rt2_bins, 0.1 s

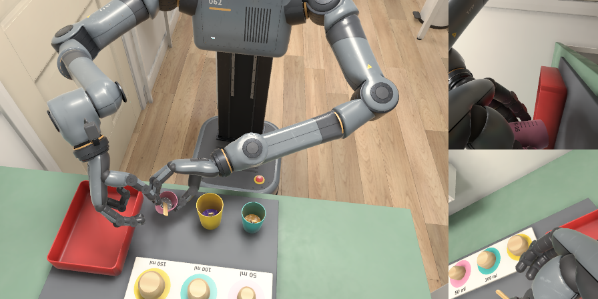R 688 -113 152, -2 83 -56, 78 -34 -53, 33, tips 16 22 123, 26 72 125, 6 72 124, -13 41 67. L 626 -91 75, 72 -39 -57, 13 89 -45, 32, tips 16 -22 123, 26 -70 124, 6 -73 125, -14 -66 121. Camera 976 98 752, -60 -10 -79, -17 99 0

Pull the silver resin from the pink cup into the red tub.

0 127 129 128 128 128 128 175 128 131 128 128 125 128 128 125 128 128 128 128 128 128 128 128 128 128 209 128 128 128 128 128 128 128 128 128 128 128 128
